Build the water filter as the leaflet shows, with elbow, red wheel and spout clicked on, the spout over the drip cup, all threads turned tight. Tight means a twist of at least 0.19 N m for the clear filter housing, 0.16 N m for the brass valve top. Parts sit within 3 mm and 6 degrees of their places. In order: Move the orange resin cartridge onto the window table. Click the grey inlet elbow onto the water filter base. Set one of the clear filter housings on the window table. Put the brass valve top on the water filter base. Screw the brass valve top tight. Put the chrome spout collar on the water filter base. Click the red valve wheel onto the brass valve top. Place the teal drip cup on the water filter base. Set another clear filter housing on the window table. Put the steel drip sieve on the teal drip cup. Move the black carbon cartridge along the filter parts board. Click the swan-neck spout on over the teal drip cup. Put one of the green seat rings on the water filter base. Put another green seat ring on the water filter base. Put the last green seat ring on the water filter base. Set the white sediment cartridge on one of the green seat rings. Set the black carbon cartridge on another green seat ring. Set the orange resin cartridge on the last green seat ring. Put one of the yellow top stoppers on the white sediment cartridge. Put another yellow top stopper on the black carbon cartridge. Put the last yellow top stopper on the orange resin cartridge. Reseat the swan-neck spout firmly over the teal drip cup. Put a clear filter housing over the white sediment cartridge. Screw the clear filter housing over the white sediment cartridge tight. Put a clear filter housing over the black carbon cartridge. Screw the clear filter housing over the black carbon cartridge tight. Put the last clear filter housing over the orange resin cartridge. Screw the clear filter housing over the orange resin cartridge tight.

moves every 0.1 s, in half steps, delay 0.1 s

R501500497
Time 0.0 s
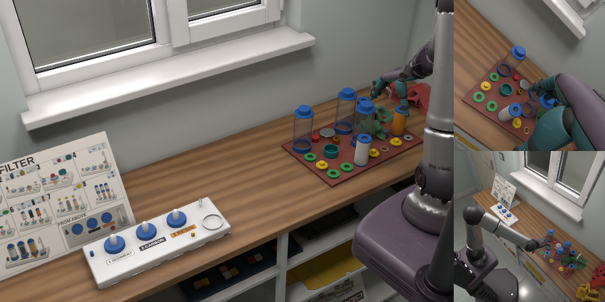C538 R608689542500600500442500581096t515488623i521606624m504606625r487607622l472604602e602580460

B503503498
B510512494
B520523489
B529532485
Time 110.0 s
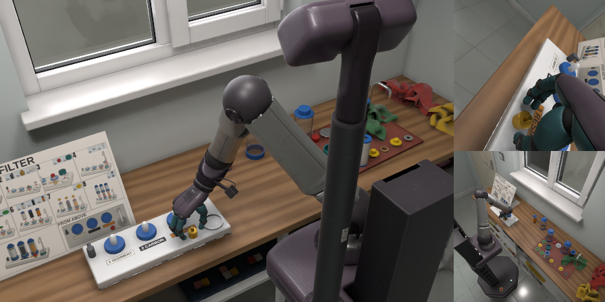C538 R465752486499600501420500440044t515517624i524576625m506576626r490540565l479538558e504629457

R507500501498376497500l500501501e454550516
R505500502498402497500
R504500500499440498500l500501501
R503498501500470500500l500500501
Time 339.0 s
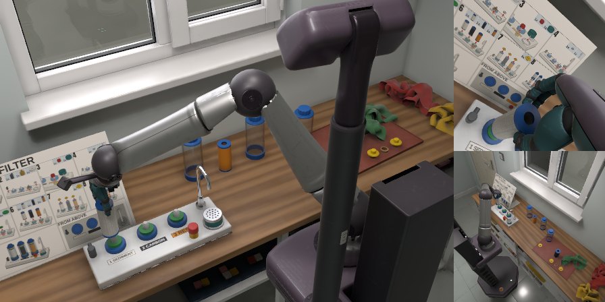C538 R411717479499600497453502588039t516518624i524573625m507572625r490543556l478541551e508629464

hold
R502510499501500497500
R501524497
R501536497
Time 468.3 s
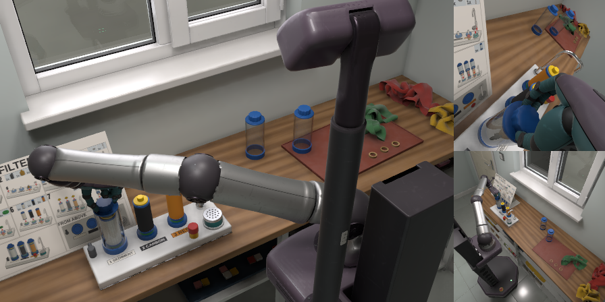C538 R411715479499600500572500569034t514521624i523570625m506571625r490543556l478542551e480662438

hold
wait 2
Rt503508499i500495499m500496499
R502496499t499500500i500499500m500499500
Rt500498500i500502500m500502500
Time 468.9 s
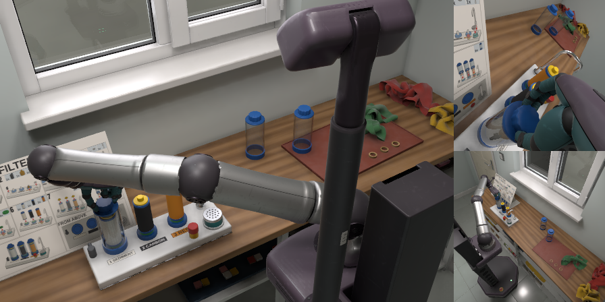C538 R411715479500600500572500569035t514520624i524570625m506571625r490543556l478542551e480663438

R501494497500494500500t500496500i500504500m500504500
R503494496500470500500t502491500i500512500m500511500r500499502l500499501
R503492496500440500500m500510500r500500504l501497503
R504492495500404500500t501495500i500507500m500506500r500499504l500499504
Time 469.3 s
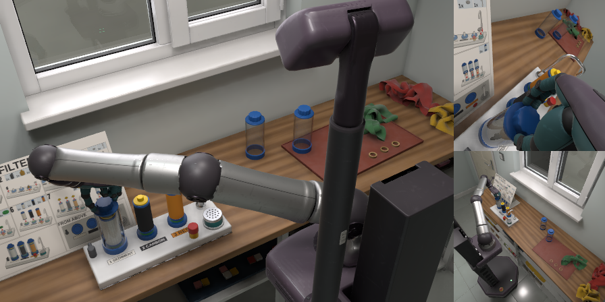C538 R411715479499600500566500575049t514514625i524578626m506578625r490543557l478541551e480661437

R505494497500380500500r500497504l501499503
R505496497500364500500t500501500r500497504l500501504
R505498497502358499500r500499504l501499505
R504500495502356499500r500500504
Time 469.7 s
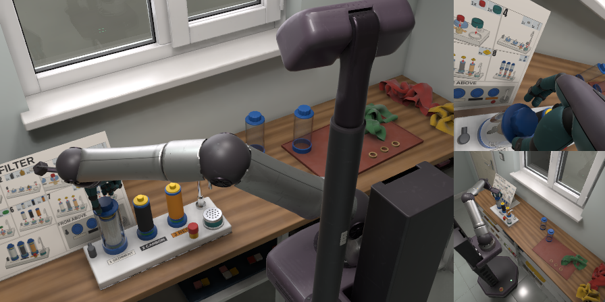C538 R411714480500600499503501600055t515511624i524582626m506582625r490540562l478540556e493642427

R503500494502356499500r500500502
R503500494501366502500r500500502
R503498494499376503500
R504496495499386503500
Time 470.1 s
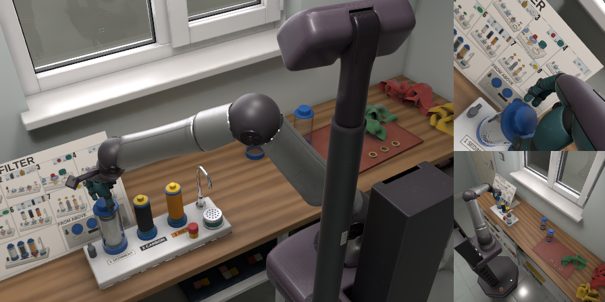C538 R411715479501600499429502570055t515512625i524582626m506582625r490540566l479539559e508626436

R503494498499392503500
R502494499499396503500
R502494499499392503500
R502494499499384503500e521558676
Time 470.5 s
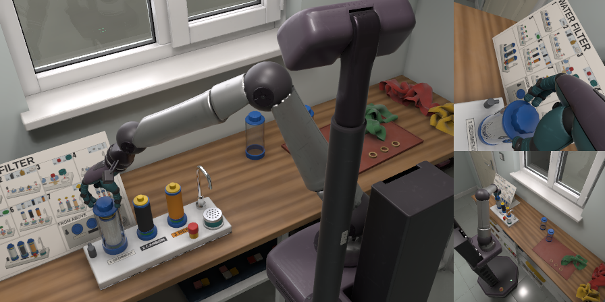C538 R411715478502600500400502506055t515512625i524582626m506582625r490540566l479539559e516624467

R500490500497376504500
R501490502495368503500
R502490503495370503500
R505494504495388503500
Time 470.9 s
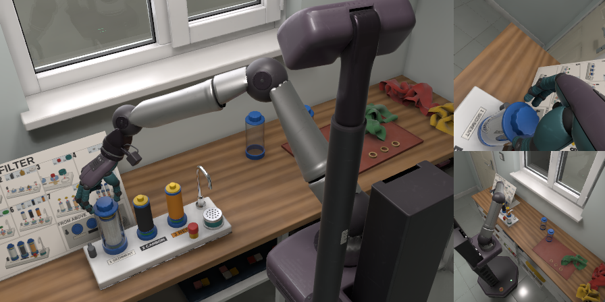C538 R411715478502600501417502444055t515512625i524582626m506582625r490540566l479539559e516634487

R506496503497416502500
R505498502497452502500
R504498500
hold
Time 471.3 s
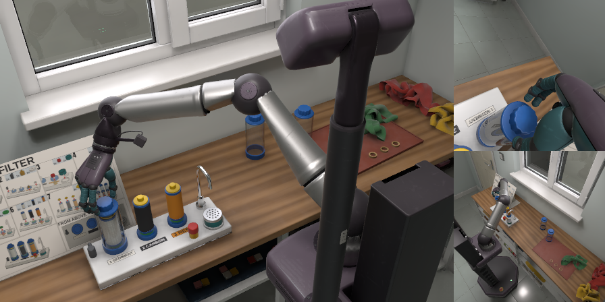C538 R411714479500600500450500413055t515512625i524582626m506582625r490540566l479539559e509649496

hold
hold
Rt500505500i500495500m500495500
R502500499
R502502499i500495500m500495500
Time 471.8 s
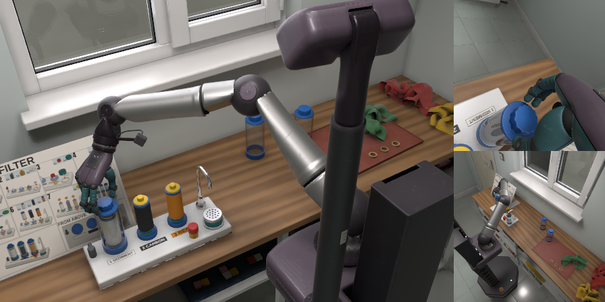C538 R411714479500600500451500413048t515515625i524578626m506578625r490540566l479539559e508650496

Rt500504500i500494500m500495500
R504502500t500504500i500494500m500495500
R504502500t500504500i500494500m500495500
Rt500504500i500494500m500495500
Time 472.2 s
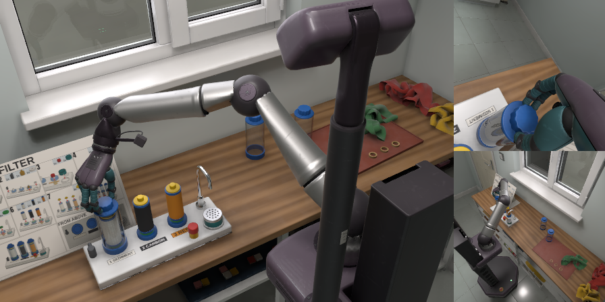C538 R411715479500600500451500413039t515519625i524572626m506573625r490540566l479539559e508650496

R503502498500504500500t501500500i500499500m500495500
R502502499502528499500t501503499i500497499m500499499
R503502501502558499500t501510498i499495499m500497499r500500498l500500499
R503500501502594499500t502517497i499492498m500495498r500500497l501500497
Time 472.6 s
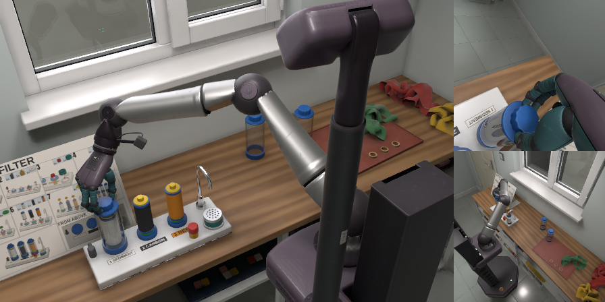C538 R411715478500600500444500417037t515519624i524571626m506571625r490540566l479539559e509649496

R503500498500618500500t502517497i499491498m500494498
R503502498500628500500t502517497m500493498r500500497
R503502498501628502500i499491498r500500497l501500497
R503502498501620502500
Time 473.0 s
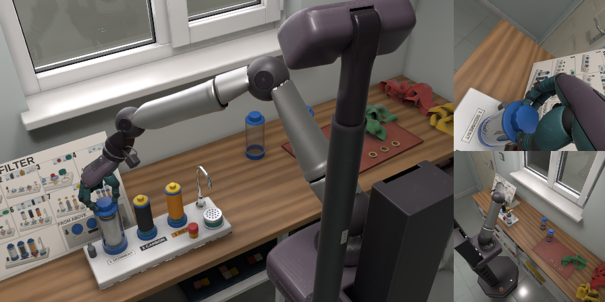C538 R411716479501600500404501470034t513520624i524570625m506570625r490540563l479539557e517633486

R504502500503610501500t505517496r500500497
R503502501503602501500r500501497l500500498
R502500499502602499500
R502500499502604499500
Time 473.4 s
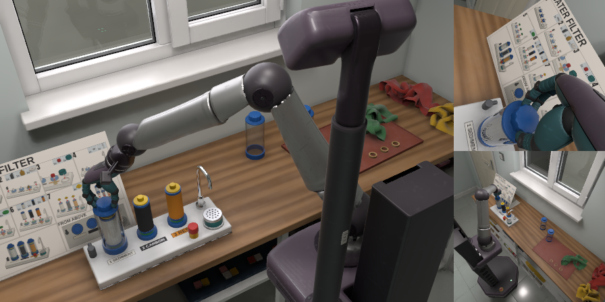C538 R411716479500600499409501541034t514520624i524570625m506570625r490540559l479539553e513623453

R502500499502610499500t504517497r500501498l500501499
R502500499504622500500
R501498497504632500500
R501498497503640498500m500495499r499501499l500501499
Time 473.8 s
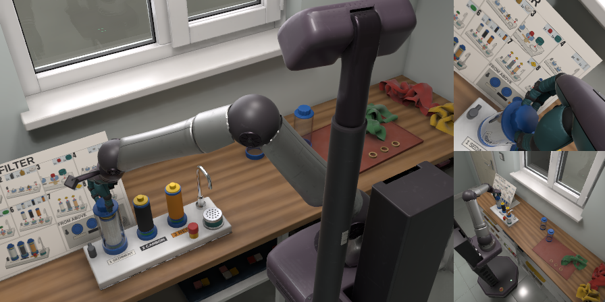C538 R411716479500600498448501585034t515520624i524569625m506569625r490541557l479540552e507627436

R501498497503642498500
R501498497502642499500
R501500497502634499500r500501499l500501499
R501500497502612499500
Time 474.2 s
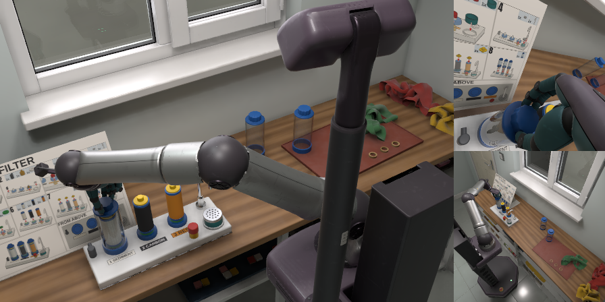C538 R411716479499600499529501596034t513520624i524569625m506570625r490542557l478541551e492643427

R501500497501584497500t507518497m500494498r500501499
R502500499499550498500
hold
R502498499
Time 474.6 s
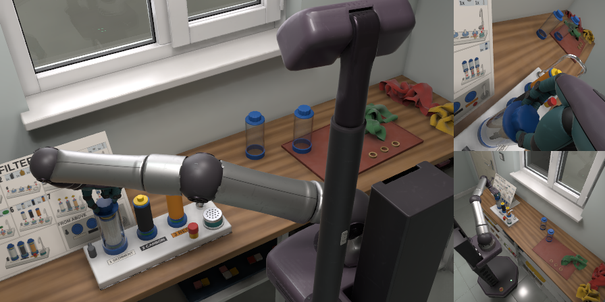C538 R411716479500600500569500572034t513521624i524570625m506571625r490543556l478542551e480661436

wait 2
Rt506515497
Rt503507499i499496499m500497499
R502496499t500499500i500501500m500501500
R502494499500494500500t500497500i500503500m500503500
R502492499500470500500t500496500i500504500m500504500
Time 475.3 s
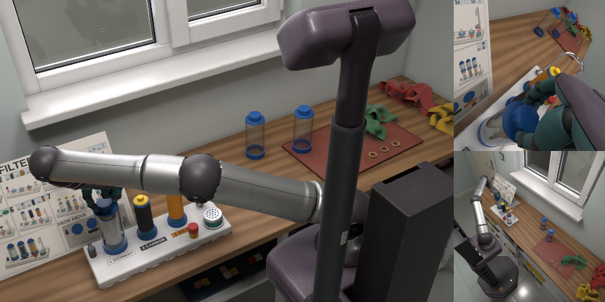C538 R411716479500600500570500572037t513520624i524571625m506572625r490543556l478542551e480661437

R502492499500440500500t501490500i500511500m500511500r500499502l500499501
R503492496500406500500t501492500i500509500m500509500r500498506l501498505
R503494496500380500500t501496500m500506500r500499505l500499504
R504496495500364500500t501500500m500501500r500499503l500500505
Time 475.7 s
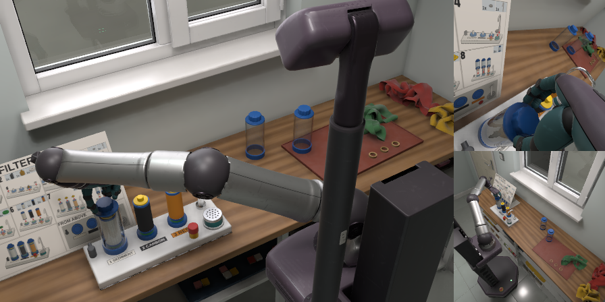C538 R411715480500600500547501588054t514512625i524580626m506581626r490542558l478541552e486652430

R504498495502358499500r500500502l501499504
R503500494502356499500r500500502l501499504
R503500494501358502500r500500502
R503498494499368503500r500500502
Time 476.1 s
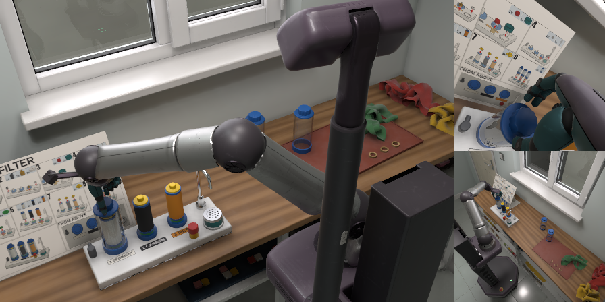C538 R411715479501600499468501595055t515512625i524582625m506582626r490541562l479539558e502633429

R504496495499380503500r500500502
R503496496501390502500r500500502
R503496496499396503500
R501494497499400503500r500499501
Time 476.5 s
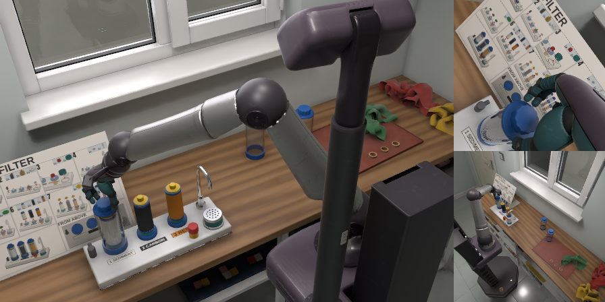C538 R411716479502600500409502542055t515512625i524582625m506582626r490541565l479539559e514623454

R502494499499396503500
R502494499497386504500
R502492499497376504500
R501490502495366503500
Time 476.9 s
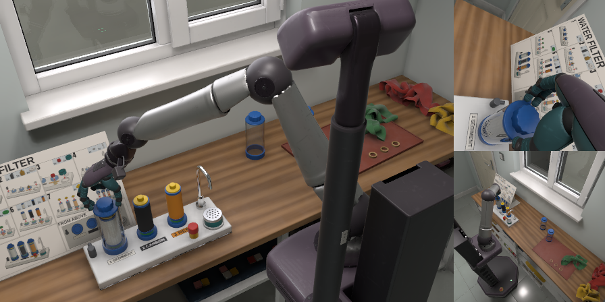C538 R411716478502600501401503490055t515512625i524582625m506582626r490540566l479539559e517626473

R501490502495368503500
R504494503495386503500
R506496503497414502500
R505496502498448501500
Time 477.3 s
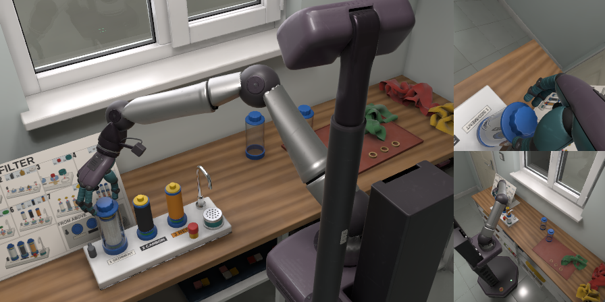C538 R411715478501600501434501425055t515512625i524582625m506582626r490540566l479539559e512643493

hold
hold
hold
hold
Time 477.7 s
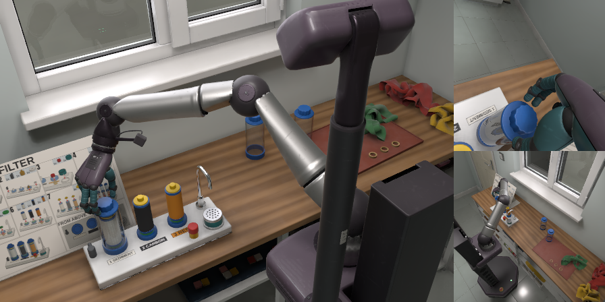C538 R411715479500600501453501412055t515512625i524582625m506582626r490540566l479539559e508649495

R503500498t500505500i500495500m500495500
hold
R503502498i500495500m500495500
Rt500504500i500495500m500495500
R503502501t500504500i500495500m500495500
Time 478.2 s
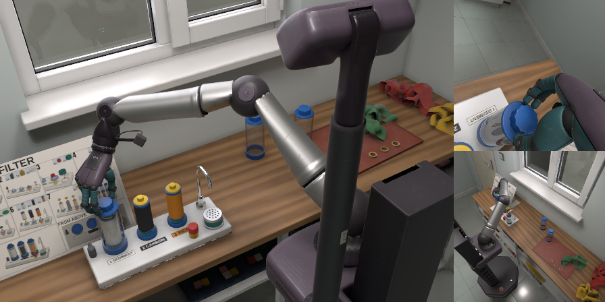C538 R411715479500600500453500412046t515516625i524577625m506577626r490540566l479539559e508650495

R503502501t500504500i500495500m500495500
Rt500504500i500495500m500494500
R503502498500504500500t500505500i500495500m500494500
R503502498500528500500t500503499i499498499m500498499
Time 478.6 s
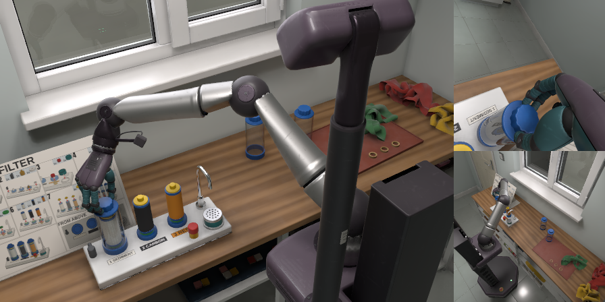C538 R411716479500600500453500412037t515519625i524572626m506572626r490540566l479539559e508650495

R503502501500558500500t501512498i499495499m500495498r500501499l500500499
R503500501500592500500t502521495i498492498m500492497r500500497l501500497
R502500499500616500500t503523495i499490498m500491497
R502502499501628502500t503523494i499489497m499489496r500500497
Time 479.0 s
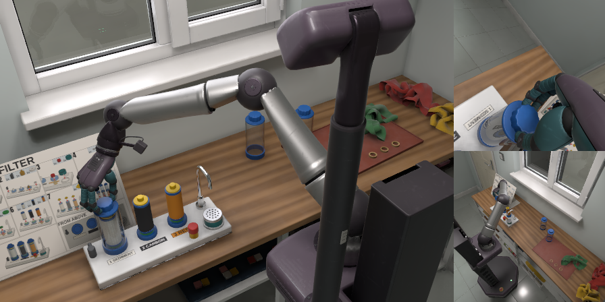C538 R411716479501600500424501435034t514521624i524570625m506570625r490540564l479539557e515638491

R502502499501628502500m499489497r500500497l501500498
R502502499501620502500i498490498l500500498
R503502501501610502500m500490497r500500497l500500498
R503500501501602502500t505523494l500500498
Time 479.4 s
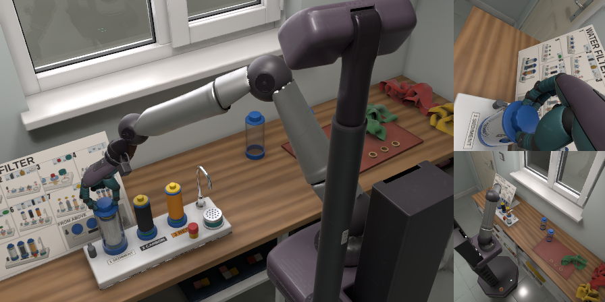C538 R411716479501600500400501495033t513521624i524569625m506569625r490540561l479539555e517626473

R503500501503600501500r500501497l500501498
R502500499502600499500
R502500499503606498500
R502500499503616498500r500501499l500501499
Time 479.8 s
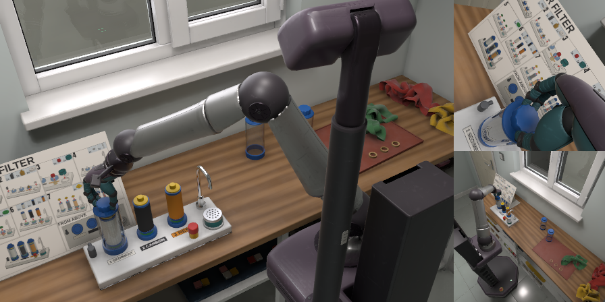C538 R411716479500600498419501559034t515521624i524570625m506569625r490541558l479540553e510625441

R502498499504628500500
R502498499504634500500
R501498497503626498500r499501499l500501499
R502498499503606498500
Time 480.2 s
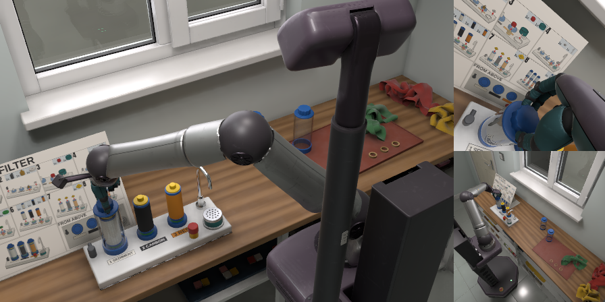C538 R411716479499600499471501596034t512521624i524569625m506570625r490541557l478541552e501633427

R503498498501576497500t510523495r499501499
R505498497501544497500
Rt514523495m499488496
R505498497t517523495
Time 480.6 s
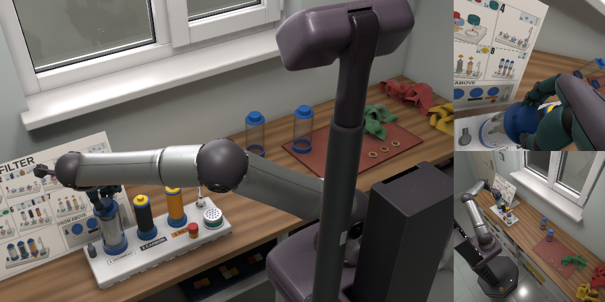C538 R411716479499600500520500598033t506522623i524568625m507571625r490542556l478542551e492645425

hold
Rt519523495
Rt515519496i498493498m498490497
Rt506507499i499497499m499496499
R503496498t499499500i500501500m500501500
Rt500497500i500503500m501503500
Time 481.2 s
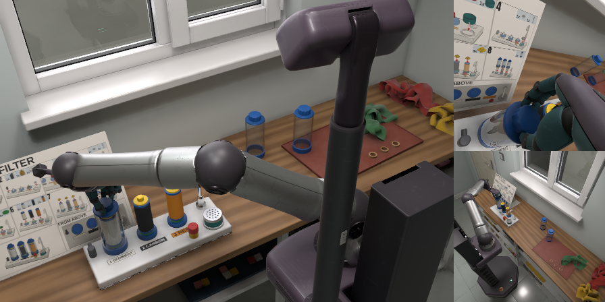C538 R411716479500600500522500598033t507521623i525568625m506571626r489542556l478542551e491645425

Rt500495500i500504500m501505500
Rt504489500i500513500m500512499r500498503l500500502
Rt506492501i499513500m500508500r500498506l501498505
Rt507495501i499508500m499505500r501498506l501497505
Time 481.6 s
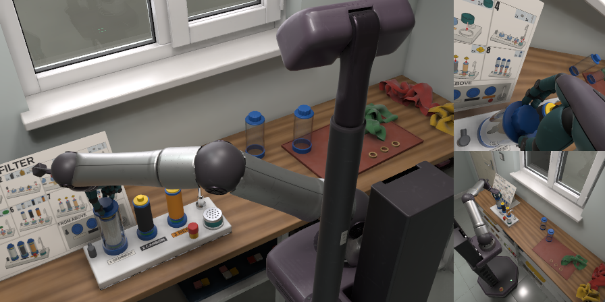C538 R411716479500600500523500597050t508514624i525577625m507580625r490541558l478542552e491646426

Rr500500503l501498505
R504490500t503500500r500500502l500500503
R504472500r500500502l500500502
R506450503500498500500r500500502l500500502
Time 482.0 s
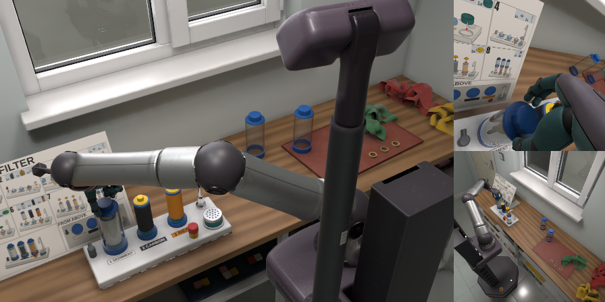C538 R411715479500600500523500597056t514511624i524582625m506582625r490540563l478540558e491646426

R513430511r500500502
R527426524500494500500r500500502
R545434544500490500500
R565450562500484500500
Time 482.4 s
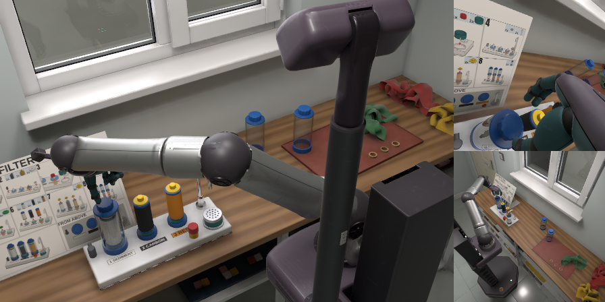C538 R413705481500600500521500598056t514511624i524582625m506582625r490540565l478539559e494642427

R579464580500480500500
R588472588500476500500
R593478592500476500500
R594480594500474500500
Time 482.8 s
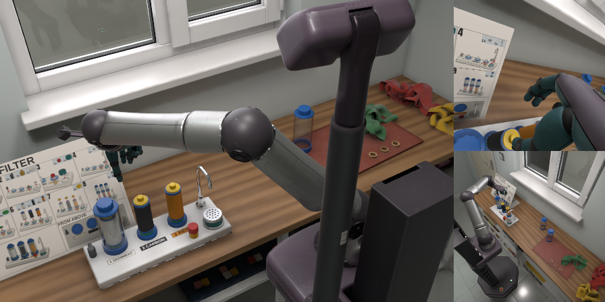C538 R426698495500600500509500600056t514511624i524582625m506582625r490540566l478539559e504630430

R594484594501476502500
R595486596501476502500
R594488594500476500500e560462533
R594488594500476500500e556468535
